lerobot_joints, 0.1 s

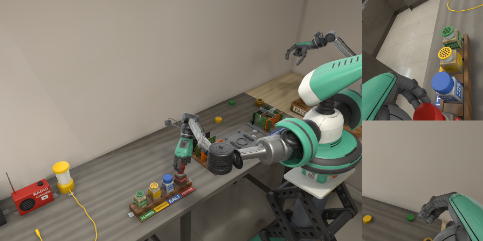R joints -11 90 53 105 107 -75 31, 445 -357 417, 14 45 -88, 99 -5 13, 60, tips 16 9 125, 24 84 125, 6 84 125, -10 41 66, -22 39 59. L joints 108 77 -108 102 72 -116 146, 391 483 136, 0 0 -100, 58 -82 0, 36, tips 15 -20 124, 25 -71 125, 6 -71 125, -10 -42 56, -22 -42 51. Torso joints 281. Base. Camera -489 1158 1130, 66 -51 -56, -61 -79 0
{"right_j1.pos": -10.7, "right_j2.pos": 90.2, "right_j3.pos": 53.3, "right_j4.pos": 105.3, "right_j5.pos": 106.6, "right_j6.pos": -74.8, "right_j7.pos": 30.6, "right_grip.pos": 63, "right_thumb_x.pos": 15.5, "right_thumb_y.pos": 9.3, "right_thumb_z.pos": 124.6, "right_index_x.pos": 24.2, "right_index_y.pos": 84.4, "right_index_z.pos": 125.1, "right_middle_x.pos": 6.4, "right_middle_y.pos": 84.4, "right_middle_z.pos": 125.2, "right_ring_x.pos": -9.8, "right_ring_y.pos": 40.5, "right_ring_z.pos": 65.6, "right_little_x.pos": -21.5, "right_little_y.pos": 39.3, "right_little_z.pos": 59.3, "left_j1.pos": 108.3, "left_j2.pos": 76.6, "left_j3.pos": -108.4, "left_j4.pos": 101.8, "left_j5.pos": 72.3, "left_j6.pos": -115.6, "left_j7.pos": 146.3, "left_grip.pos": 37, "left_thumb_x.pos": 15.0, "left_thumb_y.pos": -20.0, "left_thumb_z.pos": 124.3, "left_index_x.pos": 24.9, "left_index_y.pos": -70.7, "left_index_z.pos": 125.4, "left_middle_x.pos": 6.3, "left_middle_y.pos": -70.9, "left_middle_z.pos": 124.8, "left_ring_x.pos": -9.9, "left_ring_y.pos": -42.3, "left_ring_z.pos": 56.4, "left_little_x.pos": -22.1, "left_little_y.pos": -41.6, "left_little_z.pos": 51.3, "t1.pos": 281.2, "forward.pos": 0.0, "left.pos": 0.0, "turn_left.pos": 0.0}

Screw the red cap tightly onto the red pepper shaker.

{"right_j1.pos": -10.7, "right_j2.pos": 90.2, "right_j3.pos": 53.3, "right_j4.pos": 105.3, "right_j5.pos": 106.7, "right_j6.pos": -74.9, "right_j7.pos": 30.6, "right_grip.pos": 63, "right_thumb_x.pos": 15.1, "right_thumb_y.pos": 8.6, "right_thumb_z.pos": 124.6, "right_index_x.pos": 24.2, "right_index_y.pos": 83.8, "right_index_z.pos": 125.1, "right_middle_x.pos": 6.4, "right_middle_y.pos": 84.3, "right_middle_z.pos": 124.9, "right_ring_x.pos": -9.9, "right_ring_y.pos": 40.5, "right_ring_z.pos": 65.7, "right_little_x.pos": -20.7, "right_little_y.pos": 39.4, "right_little_z.pos": 59.5, "left_j1.pos": 108.1, "left_j2.pos": 76.5, "left_j3.pos": -108.4, "left_j4.pos": 101.9, "left_j5.pos": 72.3, "left_j6.pos": -115.4, "left_j7.pos": 146.3, "left_grip.pos": 22, "left_thumb_x.pos": 17.7, "left_thumb_y.pos": -45.6, "left_thumb_z.pos": 117.3, "left_index_x.pos": 22.0, "left_index_y.pos": -57.4, "left_index_z.pos": 121.4, "left_middle_x.pos": 5.9, "left_middle_y.pos": -58.5, "left_middle_z.pos": 120.9, "left_ring_x.pos": -10.0, "left_ring_y.pos": -41.6, "left_ring_z.pos": 56.6, "left_little_x.pos": -21.4, "left_little_y.pos": -40.8, "left_little_z.pos": 52.0, "t1.pos": 281.3, "forward.pos": 0.0, "left.pos": 0.1, "turn_left.pos": 0.0}
